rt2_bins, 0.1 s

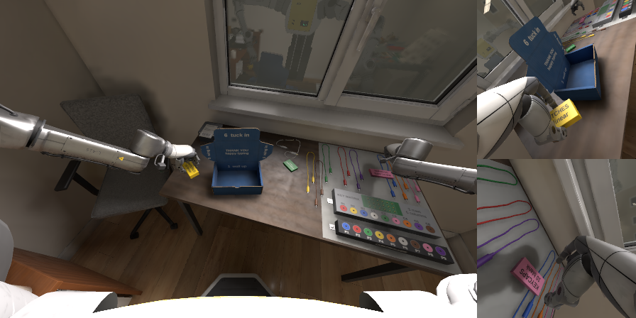R 639 -740 91, -9 -47 -88, 98 -19 0, 45, tips 12 9 134, 16 93 135, 7 47 80, -11 43 71. L 586 212 125, 1 0 -100, -60 80 0, 24, tips 14 -20 134, 16 -73 135, 7 -48 68, -11 -47 60. Base. Head 0 49. Camera 133 -1 705, 66 0 -75, 0 -100 0

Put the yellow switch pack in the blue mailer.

0 128 128 128 128 128 128 145 128 128 128 128 128 128 128 128 128 128 128 128 129 109 128 128 128 114 234 128 128 128 128 128 128 128 128 128 128 128 128 128 128 128 128 128
